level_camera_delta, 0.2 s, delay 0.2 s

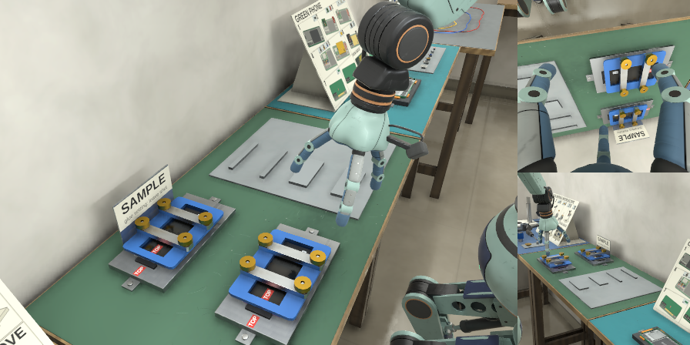R 122 408 560, -22 97 -3, -88 -21 -42, 142, tips 0 -82 147, 71 41 146, -70 41 147. Base. Camera 554, -1 56 83, 100 2 0

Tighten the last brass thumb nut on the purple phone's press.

R509485515509459507500t500500500i500500500m500500500 B500500500
